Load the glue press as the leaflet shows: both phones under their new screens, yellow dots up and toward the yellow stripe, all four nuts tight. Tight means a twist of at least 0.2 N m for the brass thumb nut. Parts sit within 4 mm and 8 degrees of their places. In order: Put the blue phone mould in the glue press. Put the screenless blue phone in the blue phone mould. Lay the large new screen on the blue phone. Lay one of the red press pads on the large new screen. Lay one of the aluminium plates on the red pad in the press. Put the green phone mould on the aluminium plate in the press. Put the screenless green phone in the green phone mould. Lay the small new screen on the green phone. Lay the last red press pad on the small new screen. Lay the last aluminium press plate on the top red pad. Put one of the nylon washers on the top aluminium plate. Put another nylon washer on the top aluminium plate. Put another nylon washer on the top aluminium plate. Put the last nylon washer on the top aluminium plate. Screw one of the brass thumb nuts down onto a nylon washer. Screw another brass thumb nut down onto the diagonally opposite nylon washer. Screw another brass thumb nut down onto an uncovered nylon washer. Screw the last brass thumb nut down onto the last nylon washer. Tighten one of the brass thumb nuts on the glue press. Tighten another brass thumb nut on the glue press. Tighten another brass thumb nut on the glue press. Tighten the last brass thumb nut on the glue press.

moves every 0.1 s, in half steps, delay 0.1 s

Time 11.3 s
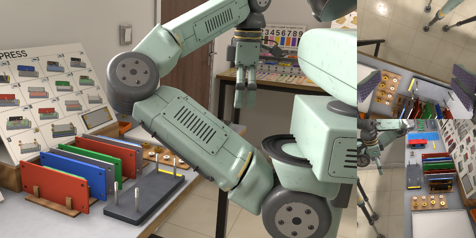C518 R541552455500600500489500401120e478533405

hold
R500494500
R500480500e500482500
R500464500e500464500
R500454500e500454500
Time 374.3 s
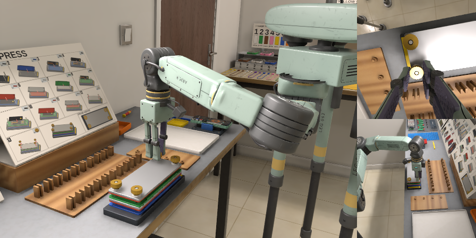C518 R488592466500600500440500420024e549548401

hold
R500498500500492500500
R500484500500450500500
R500472500500410500500
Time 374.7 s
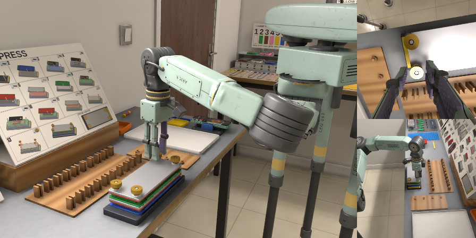C518 R488592466500600500441500419035e549548401

R500476500500410500500
R502488501500426500500
R505496497500416500500
R508498496500400500500
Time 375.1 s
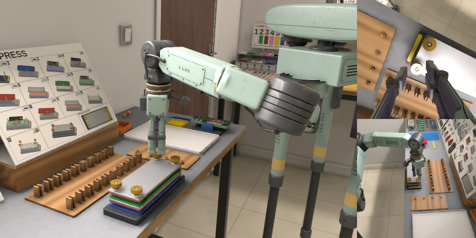C518 R488587466500600500503500400035e551540402

R510498495500388500500
R510498495500386500500e519478500
R511500493500384500500e514494496
R511500493500384500500e511508491
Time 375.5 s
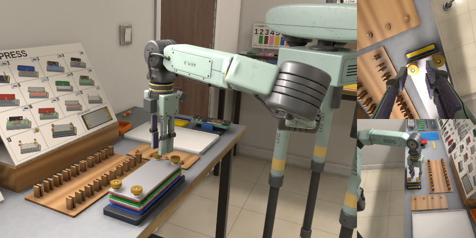C518 R490587465500600500575500433035e555533403

R510500495500386500500e512500496
R510500495500386500500e513502494
R511500493500386500500e514494496
R511500493500386500500e513502494
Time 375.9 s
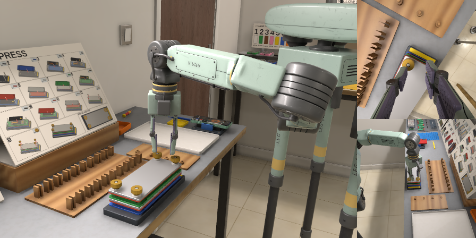C518 R492587464500600500600500500035e558534402

R513500494500384500500e511508493
R512500496500384500500e512502496
R510500495500386500500e514496496
R511500493500384500500e513494498
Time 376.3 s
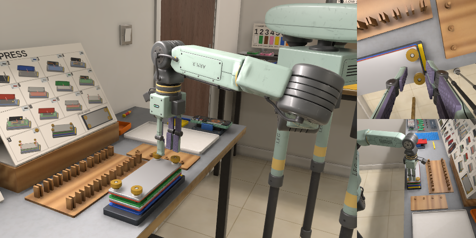C518 R495587462500600500559500581035e560534401

R511500493500386500500e514498496
R511500493500384500500e513496498
R510500495500386500500e510506495
R510500495500388500500e513496498
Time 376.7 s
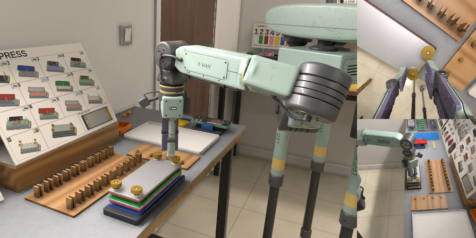C518 R497587461500600500481500598035e564533400

R512500496500384500500e512500496
R513500494500384500500e514498496
R510502495500386500500e510504495
R508504494500384500500e508508496
